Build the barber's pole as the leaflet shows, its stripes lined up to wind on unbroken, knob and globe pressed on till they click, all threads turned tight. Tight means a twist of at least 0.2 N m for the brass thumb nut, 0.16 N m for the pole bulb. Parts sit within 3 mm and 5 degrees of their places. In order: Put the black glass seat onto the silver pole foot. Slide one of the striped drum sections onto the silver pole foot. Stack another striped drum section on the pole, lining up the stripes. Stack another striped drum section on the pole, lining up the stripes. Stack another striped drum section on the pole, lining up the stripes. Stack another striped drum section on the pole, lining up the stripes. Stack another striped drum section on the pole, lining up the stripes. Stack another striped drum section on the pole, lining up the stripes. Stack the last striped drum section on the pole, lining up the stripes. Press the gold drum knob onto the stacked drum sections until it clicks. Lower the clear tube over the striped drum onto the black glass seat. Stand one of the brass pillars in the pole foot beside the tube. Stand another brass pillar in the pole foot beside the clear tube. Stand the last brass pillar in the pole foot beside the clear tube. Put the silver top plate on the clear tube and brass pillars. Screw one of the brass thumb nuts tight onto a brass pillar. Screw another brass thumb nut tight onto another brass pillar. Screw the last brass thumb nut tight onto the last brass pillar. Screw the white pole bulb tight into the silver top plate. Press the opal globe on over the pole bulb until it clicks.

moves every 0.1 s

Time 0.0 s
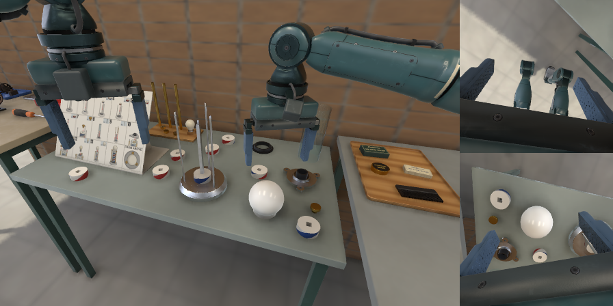C532 R525565346500600501401500486110e590523309 L451546330500600501599500513110e400504276 E492532

hold
R500486500
R500464500
R499449500
R500445500e488469492
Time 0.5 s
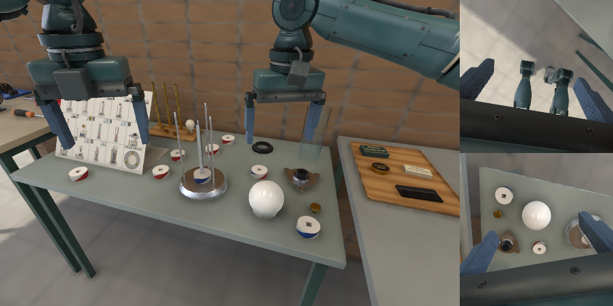C532 R525550346500600501401500486110e587518308 L451546330500600501599500513110e400504276 E492532

R500446500e485460487
R500445500e483456482
R500459500e485468486
R500481500e493485493
hold
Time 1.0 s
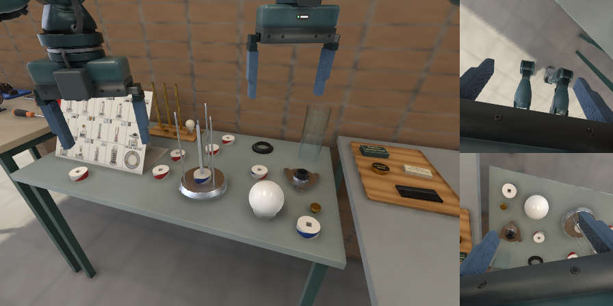C532 R525530346500600501401500486110e581502302 L451546330500600501599500513110e400504276 E492532

hold
hold
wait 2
R501499502502500500500
R503498505505499499500
R506495509510497498500
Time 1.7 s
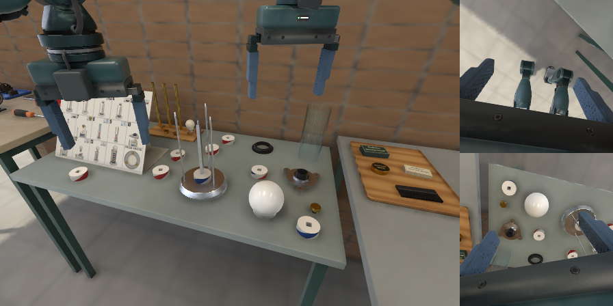C532 R526530347500600504401501485110e581502301 L451546330500600501599500513110e400504276 E492532

R508492513515496496500e508492490
R510487518521494495500e511488485
R512481521526491493500e513488483
R515474523529489491500e516488480
R515466523533486489500e518487477
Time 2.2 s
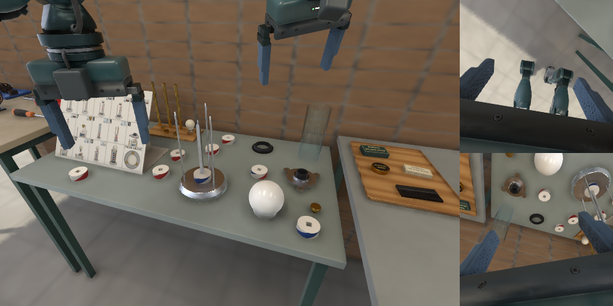C532 R532522356508590543405519476110e587496294 L451546330500600500599500513110e400504276 E492532

R513457520536483486500e521488474
R509451514538480482500e522490473
R504448507538478478500e522492472
R497447499537476474500e523496472
R491448492537476475500e523500474
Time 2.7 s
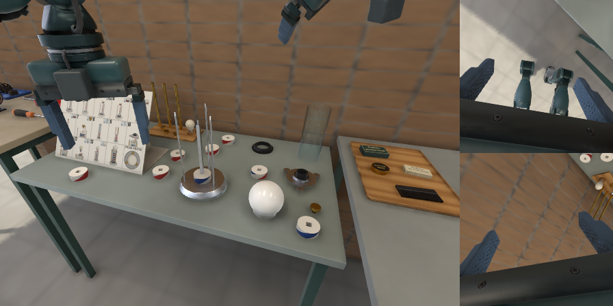C532 R535497362504540592431568474110e599492279 L451546330500600501599500513110e400504276 E492532

R488447489537478482500e524505476
R487447487535479490500e524510480
R486452483532478494500e523513484
R484459476529477494500e523514485
R483469468526478492500e521515487
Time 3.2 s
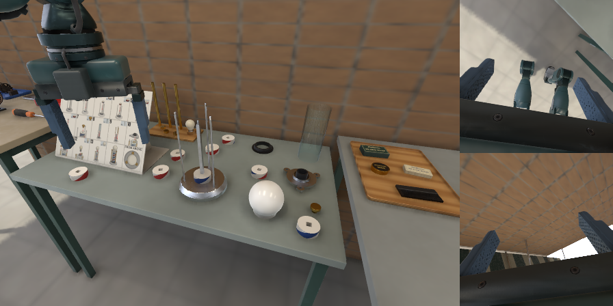C532 R528471353468482593454589502110e611496269 L451546330500600501599500513110e400504276 E492532

R482479464523479489500e519516488
R482489463521481487500e517516489
R484498464518483487500e515515490
R486505466515485487500e513514491
R488508470512487487500e511513493
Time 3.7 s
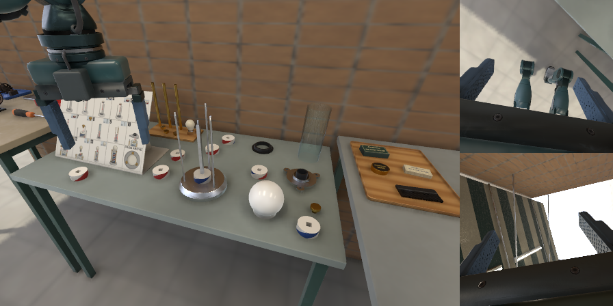C532 R519467334435464567471593522110e619504263 L451546330500600500599500513110e400504276 E492532

R491510476509490489500e508511495
R493510482507493491500e506508496
R495509487505495493500
R497505492503496496500
R499502497501498498500
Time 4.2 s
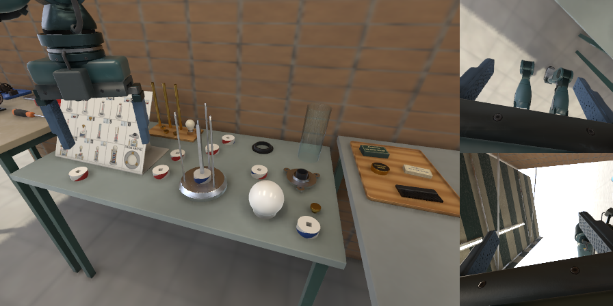C532 R516471325422468553482594530110e623509261 L451546330500600501599500513110e400504276 E492532

hold
hold
hold
R500500499
R498501496502499499500
R496503491504498497500
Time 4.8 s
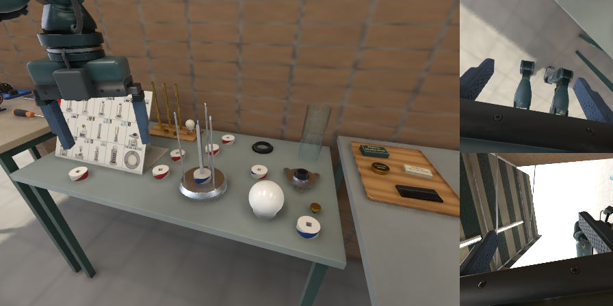C532 R516471324421468552483593531110e623509261 L451546330500600501599500513110e400504276 E492532

R494505486506497495500e504510506
R493506482508496494500e505515509
R494506479511495494500e505516508
R495505477513495495500e505517507
R497503476513495495500e505516505
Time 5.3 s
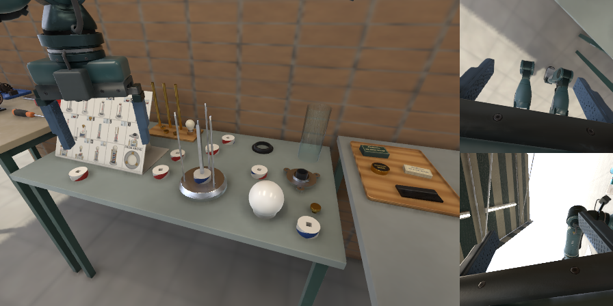C532 R512474315414468541489588546110e625516265 L451546330500600501599500513110e400504276 E492532

R499502478512496496500e504515504
R501500482511497498500e504513502
R501500487508498498500e503509501
R500500492504498499500e502505501
R500500497502499500500
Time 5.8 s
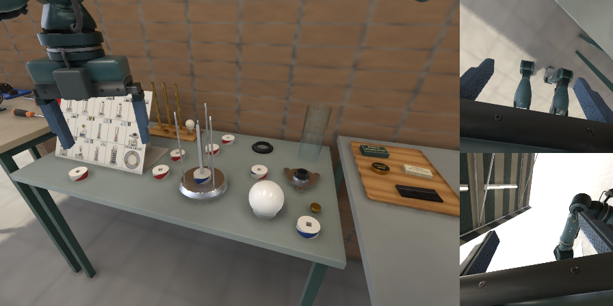C532 R512475306411466531490580559110e627521266 L451546330500600501599500513110e400504276 E492532

hold
hold
hold
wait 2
R500500499
R501500499500499500500
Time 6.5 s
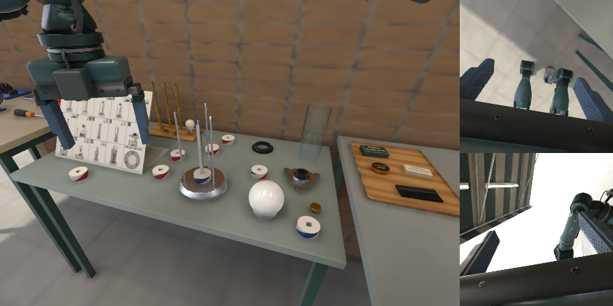C532 R513475306411466531490580559110e627522266 L451546330500600501599500513110e400504276 E492532

R502501499500498501500
R503501500500497501500
R503501500500497501500
R504501499500497501500
R504502499500497501500
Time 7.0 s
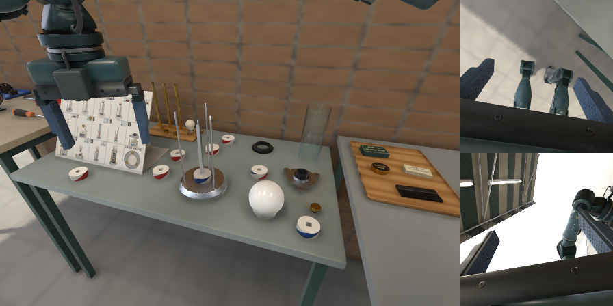C532 R514475306410464526485580558110e628525267 L451546330500600501599500513110e400504276 E492532

R506503499500496501500
R507504500499496501500
R507505500499496501500e504514501
R508506500500496501500e503516502
R510507502500497501500e503515499
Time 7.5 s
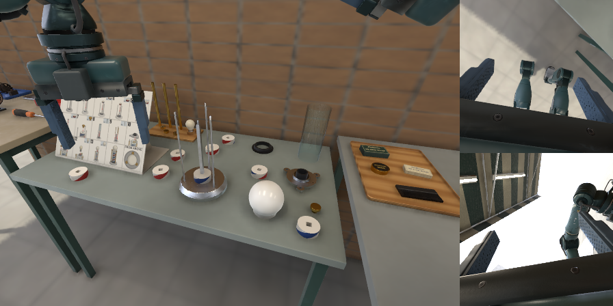C532 R518478306409463520480580557110e629531267 L451546330500600501599500513110e400504276 E492532

R510508501500497500500e503513497
R510510501499497499500e504514496
R511512502499497498500e505515494
R512515503499498497500e504513492
R512517504499499496500e504511490
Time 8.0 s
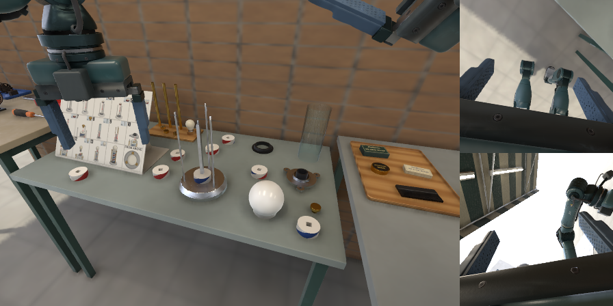C532 R524484307407466516480581555110e631538264 L451546330500600500599500513110e400504276 E492532

R512519504499499495500e504509489
R512521505499500494500e504508487
R511524506498500492500
R511526505497501490500
R511529505496501489500
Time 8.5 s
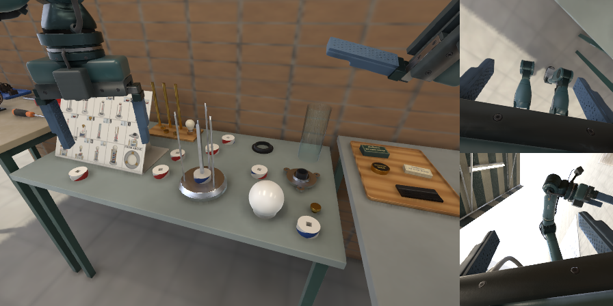C532 R530496310404480518492585552110e633542257 L451546330500600501599500513110e400504276 E492532

R511531506496502488500e502502485
R510533506495502486500e502500487
R510535505494502485500e502491483 Le500499500
R511537505493503483500e501487482
R512544506492503480500e500483482
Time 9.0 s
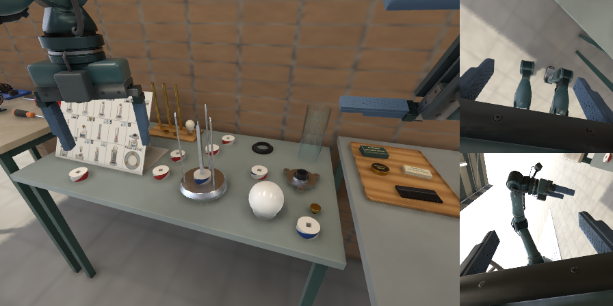C532 R536513312403505523514589543110e634542249 L451547330500600500599500513110e400504276 E492532

R514548505491503477500e499480484
R514546504490503477500e498480489
R514540502491503478500e498481492
R515538501491503479500e497481494
R516537500491503479500e496480496
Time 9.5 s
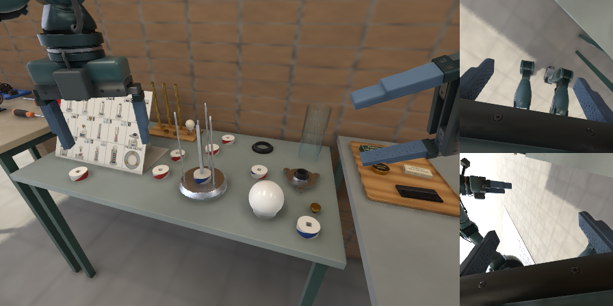C532 R543535314415546524552582527110e634531243 L451546330500600501599500513110e400504276 E492532

R517535500490503479500e496480499
R518533499491502479500e495479502
R518531499491502479500e494479505
R518528498491502479500e493479507
R517525498492502480500e493481508
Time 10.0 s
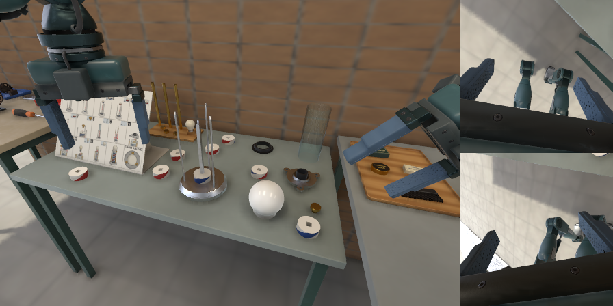C532 R553552313440578516580559512110e631520245 L451546330500600501599500513110e400504276 E492532

R517522498493502481500e493482509
R517520498493502481500e492482511
R515517499494501482500e492484512
R514515500495500484500e492487513
R513513500495500485500e493488513
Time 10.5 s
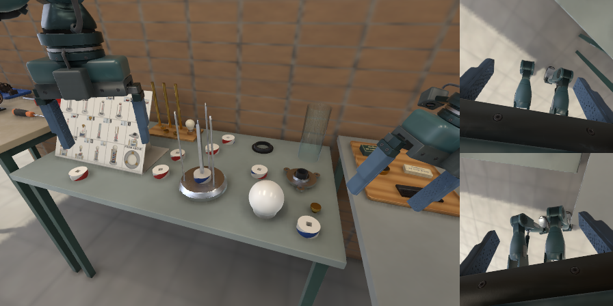C532 R561561313468595508595531505110e627512251 L451546330500600500599500513110e401504276 E492532

R512511500496501486500e493489513
R510510500497501487500e493492513
R509508500497500488500e494493512
R508506501497500490500e494494512
R507505501498500491500e495495511
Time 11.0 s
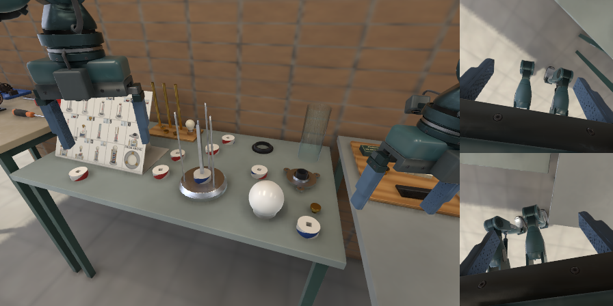C532 R566566313490599502599510502110e623507257 L451546330500600501599500513110e400504276 E492532

R505505501499500492500e495496509
R503504501499499494500e496497507
R503502501499499496500e497498506
R502501501499500497500
R502501500
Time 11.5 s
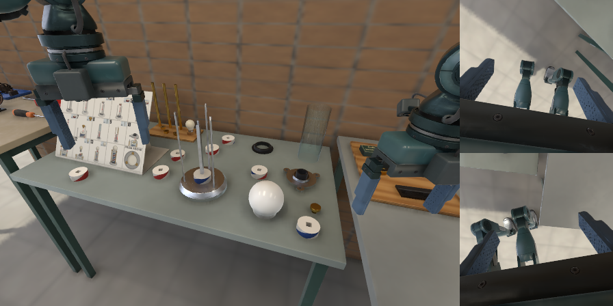C532 R568568314499600500600501503110e621506261 L451546330500600501599500513110e400504276 E492532

R501501500500500499500
hold
hold
R513500516508500500460e509514495 L490506490
R528500532517501500460e517527489 L479512479
R534499538520502500460e520533487 L469518467
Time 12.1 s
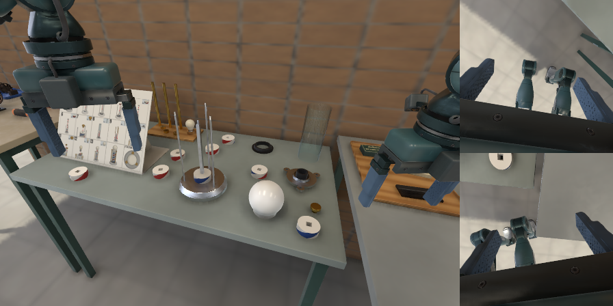C532 R573568320500599511600500503099e624511259 L446549326500600501599500513110e395505272 E492532

R534498539521501499460 L462522460
R534498539521501499460 L457525456
R532498536520501499460 L457525456499500500500
R520499524513501500460 L458525456
R507500509505501500460 L459524458
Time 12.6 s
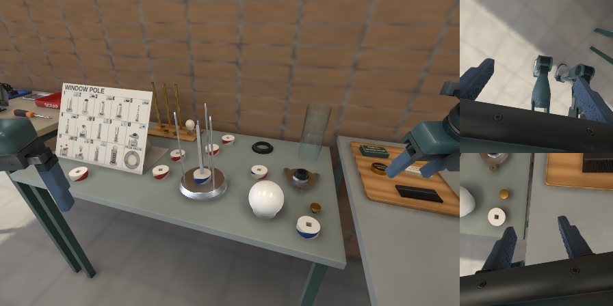C532 R589567338500590543600499500054e632531255 L425561304500600501599500513110e374519249 E492532

R501499502501500499467 L466520465
L477513476499500500500
L488507488
hold
hold
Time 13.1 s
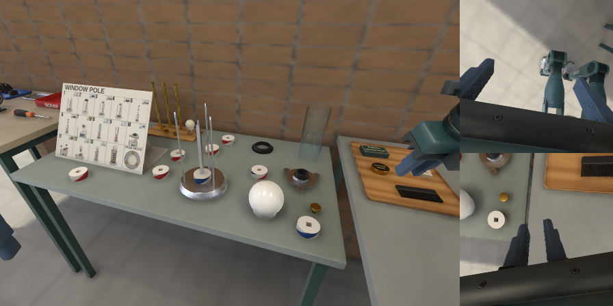C532 R589567338501590544600499500021e632531255 L414568293500600500599500513110e368530236 E492532

hold
B502501501
B508504502
B518509505
B528515508
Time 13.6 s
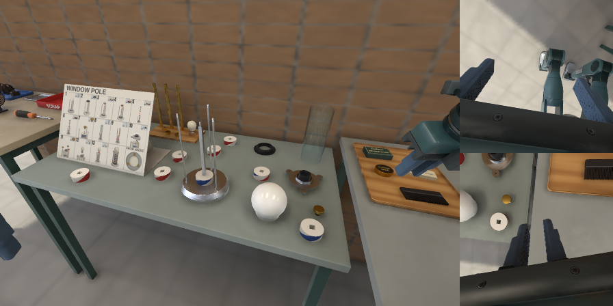C532 R589567339501590544600499500021e632531255 L414568293500600500599500513110e368530236 E492532

B537520511
B544524512
B550527514
B554529516
B558531517
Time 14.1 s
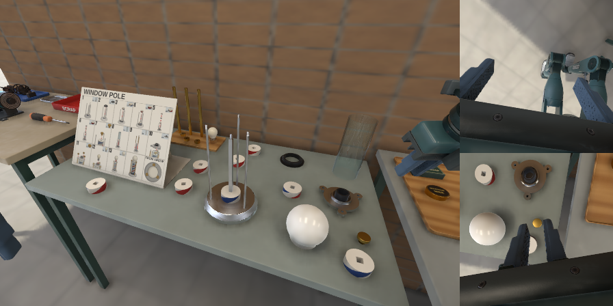C532 R589567339501590544600499500021e632531255 L414568293500600500599500513110e368530236 E492532

B561533517
B561533517
B560533518
R500500499 B557531517
B553528515
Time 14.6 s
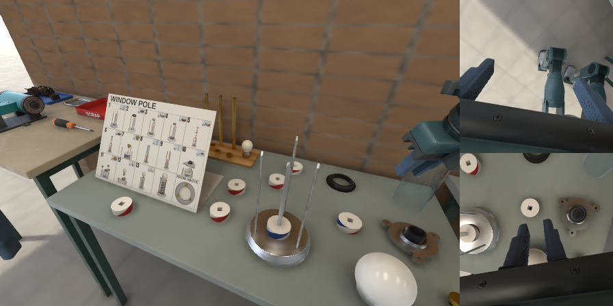C532 R589567338501590543600498500021e632531255 L414568293500600500599500513110e368530236 E492532

B548525514
B541522512
B533518510
B525514507
B516508504
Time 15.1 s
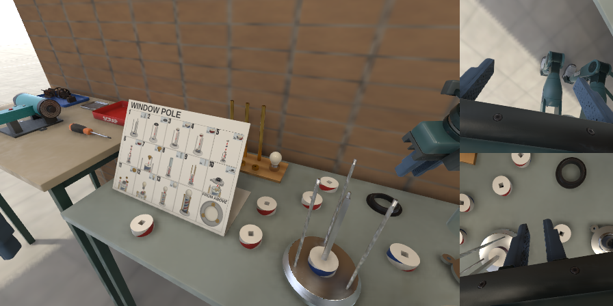C532 R589567338501590543600498500021e633531254 L414568293500600500599500513110e368530236 E492532

B507503502
hold
hold
hold
L500500500
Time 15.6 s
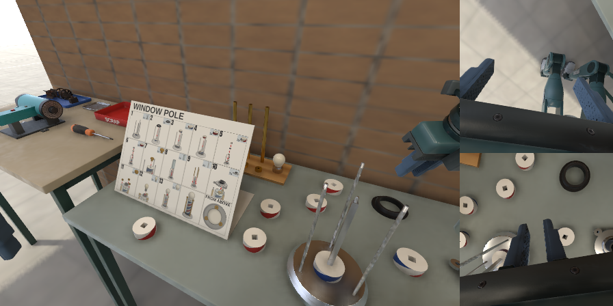C532 R589567338501590544600499500021e632531255 L414568293500600500599500513110e368530236 E492532

hold
hold
R508500510503500500500
R518500522506500500500
R528503533509501500500
R532508538511501500500
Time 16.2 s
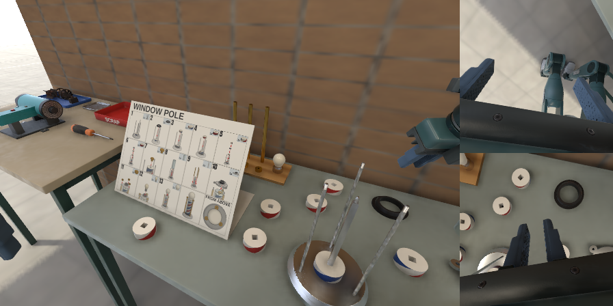C532 R598568349501585552600499500021e633535255 L414568293500600500599500513110e368530236 E492532

R526516532511500500500e501553509
R516523521510500500500e498572507
R512527515509501501500e494565502
R511534512509501500500e491554495
R510544511510501500500
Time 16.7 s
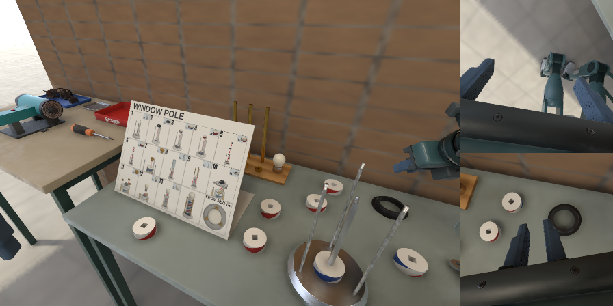C532 R606582359501575566600500499021e631563257 L414568293500600500599500513110e368530236 E492532

R509552510512501500500
R509553510512501500500
R507545508510501500500
R505534506508500500500
R503520504505500499500
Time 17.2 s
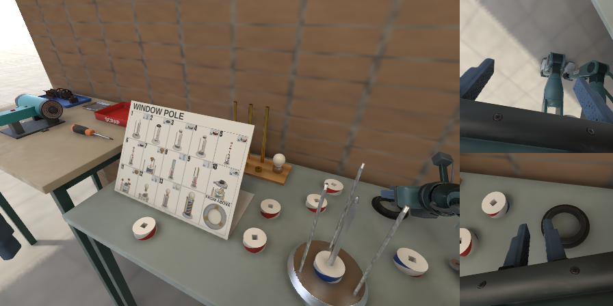C532 R610605363501562578600500498021e624585248 L414568293500600500599500513110e368530236 E492532

hold
hold
hold
hold
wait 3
R505501499499490501500
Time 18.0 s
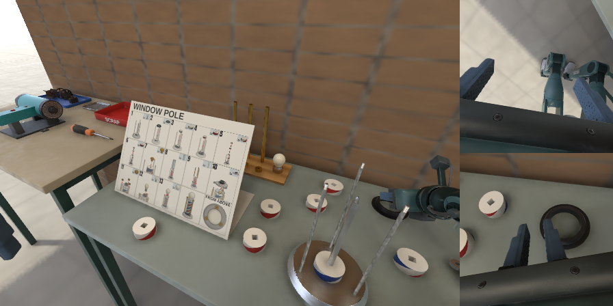C532 R610606363502561579600500498021e623586247 L414568293500600500599500513110e368530236 E492532

R510503497499481501500
R514502496500477501500
R513502497500478500500
R508500499501486500500
hold
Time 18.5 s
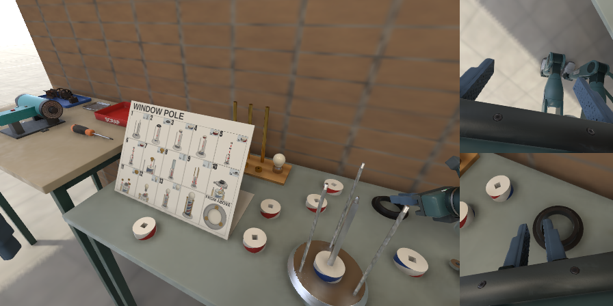C532 R616607362475562575595500531021e627578246 L414568293500600500599500513110e368530236 E492532

hold
hold
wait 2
R499501499
hold
hold
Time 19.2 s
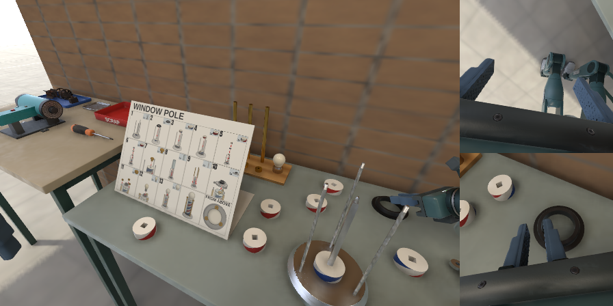C532 R615607362475561575595500531021e627578246 L414568293500600500599500513110e368530236 E492532

hold
R498511506500499500500
R496522511
R496523512
R497520509500500500497
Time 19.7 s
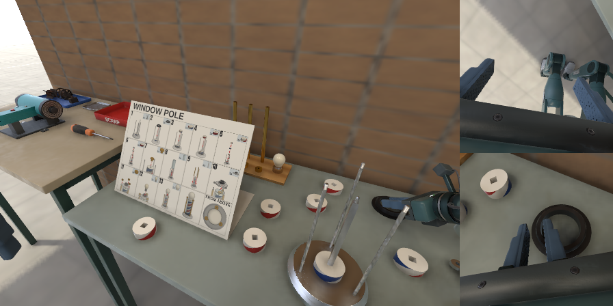C532 R614615366474561575595500532021e626580249 L414568293500600500599500513110e368530236 E492532

R497518508
R497517507
R498510505
hold
hold
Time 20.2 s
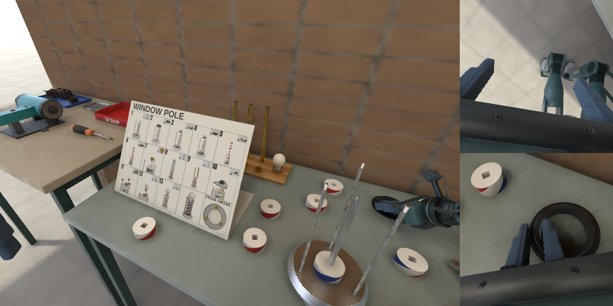C532 R613620369474561575595500532018e624584252 L414568293500600500599500513110e368530236 E492532

R500501499500500499497
R500500500500500499496
R500500500500500500497
hold
R500500500500500500497
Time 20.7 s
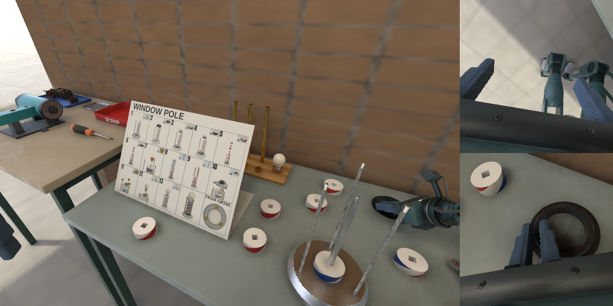C532 R613620368475561575595500532010e624583252 L414568293500600500599500513110e368530236 E492532

R500500500
hold
hold
R500491500
R499479498499498500500
